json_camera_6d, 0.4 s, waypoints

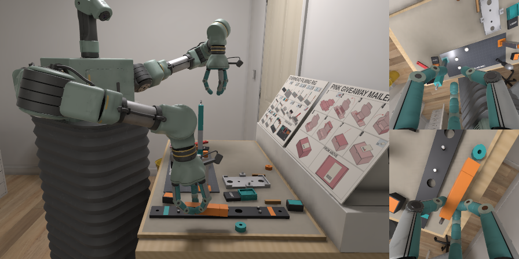R 0 207 722, 15 94 31, -8 33 -94, 14, tips 0 -24 146, 7 9 142, -5 9 143. L 93 -160 1143, -1 97 25, 23 25 -94, 32, tips 0 24 147, 21 -12 146, -21 -12 147. Base. Camera 455, 1 -97 -25
{"right": {"position": [0.000, 0.207, 0.722], "rotation": [0.985, -0.117, -0.126, -0.081, 0.326, -0.942], "gripper": 0.014, "thumb": [0.000, -0.024, 0.146], "index": [0.007, 0.009, 0.142], "middle": [-0.005, 0.009, 0.143]}, "left": {"position": [0.093, -0.160, 1.143], "rotation": [0.974, -0.046, 0.223, 0.227, 0.247, -0.942], "gripper": 0.032, "thumb": [0.000, 0.024, 0.147], "index": [0.021, -0.012, 0.146], "middle": [-0.021, -0.012, 0.147]}, "base": [0.000, 0.000, 0.000]}

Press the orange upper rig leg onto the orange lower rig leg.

{"right": {"position": [0.004, 0.123, 0.724], "rotation": [0.900, 0.144, -0.412, -0.413, 0.585, -0.698], "gripper": 0.020, "thumb": [0.000, 0.012, 0.123], "index": [-0.009, -0.014, 0.124], "middle": [0.013, -0.020, 0.119]}, "left": {"position": [0.093, -0.160, 1.142], "rotation": [0.974, -0.045, 0.223, 0.227, 0.247, -0.942], "gripper": 0.033, "thumb": [0.000, 0.024, 0.147], "index": [0.021, -0.012, 0.146], "middle": [-0.021, -0.012, 0.147]}, "base": [0.000, 0.000, 0.000]}
